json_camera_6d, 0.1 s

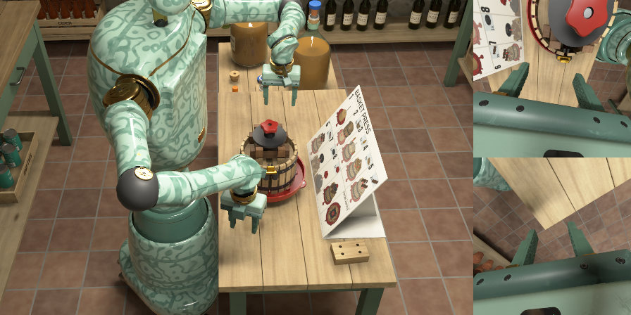R 19 183 1492, 2 71 70, 94 22 -25, 50. L 133 -175 1716, 2 72 70, -100 -5 8, 72. Base. Camera 1366, -1 -71 -70
{"right": {"position": [0.019, 0.183, 1.492], "rotation": [0.329, -0.665, 0.671, 0.944, 0.220, -0.245], "gripper": 0.050}, "left": {"position": [0.133, -0.175, 1.716], "rotation": [-0.095, 0.696, -0.712, -0.995, -0.055, 0.079], "gripper": 0.072}, "base": [0.000, 0.000, 0.000]}

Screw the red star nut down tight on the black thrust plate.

{"right": {"position": [0.019, 0.183, 1.492], "rotation": [0.329, -0.664, 0.672, 0.944, 0.220, -0.245], "gripper": 0.050}, "left": {"position": [0.151, -0.203, 1.750], "rotation": [0.310, 0.661, -0.683, -0.951, 0.228, -0.210], "gripper": 0.073}, "base": [0.000, 0.000, 0.000]}
